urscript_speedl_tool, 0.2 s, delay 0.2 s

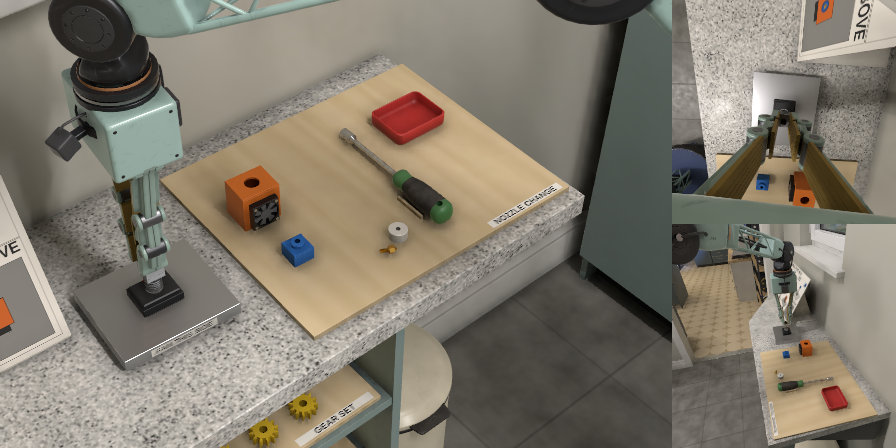R -231 947 929, 0 100 -1, -54 1 84, 17. Base. Camera 1053, 0 70 72, 100 1 0

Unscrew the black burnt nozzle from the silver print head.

speedl(in_tool([0.000, 0.000, 0.000, 0.00, 0.00, -0.01]), a=5)
rq_move(254)
set_base([0.000, 0.000, 0.00])
